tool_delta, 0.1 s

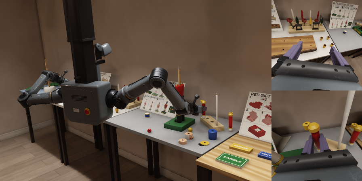R 433 600 1810, 67 25 70, 72 1 -69, 22. L -562 486 2333, 81 48 33, 37 0 -93, 94. Base. Camera 1532, -2 23 97, 100 7 0

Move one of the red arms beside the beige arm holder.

R476494482517499495478 L500500500 B500500500
